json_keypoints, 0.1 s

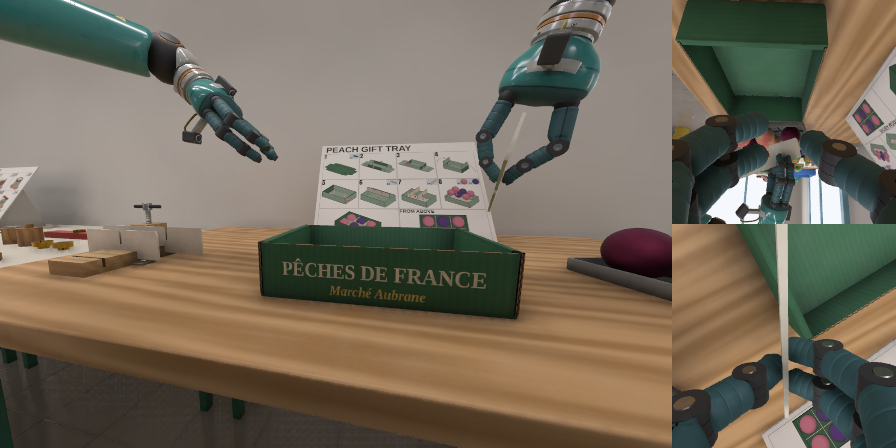R 534 -138 150, 15 25 -96, 37 88 29, 0, tips 0 -7 145, 12 7 146, -12 7 146. L 525 219 192, 1 -74 -68, 100 1 1, 20, tips 0 19 145, 12 -18 146, -12 -18 146. Base. Camera 179 20 116, 97 21 -12, 21 -98 0
{"right": {"points": [515.6, -167.3, 264.8, 530.1, -146.5, 147.1, 537.5, -128.9, 152.9], "thumb": [0.0, -6.8, 144.6], "index": [11.5, 7.2, 146.0], "middle": [-11.5, 7.0, 146.2]}, "left": {"points": [523.9, 307.1, 273.1, 545.0, 218.7, 192.2, 505.5, 218.5, 191.9], "thumb": [0.0, 18.9, 145.1], "index": [11.5, -17.7, 146.2], "middle": [-11.5, -17.6, 146.5]}, "base": [0.0, 0.0, 0.000]}

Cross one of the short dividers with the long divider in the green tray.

{"right": {"points": [498.5, -159.2, 256.3, 528.9, -151.4, 140.1, 532.3, -132.1, 144.0], "thumb": [0.0, 17.5, 129.8], "index": [11.5, -12.6, 136.0], "middle": [-11.5, -12.9, 136.2]}, "left": {"points": [526.3, 348.9, 273.6, 546.3, 268.7, 184.4, 506.8, 268.8, 184.2], "thumb": [0.0, 18.2, 144.7], "index": [11.5, -18.0, 146.3], "middle": [-11.5, -18.0, 146.6]}, "base": [-0.1, 0.0, 0.000]}
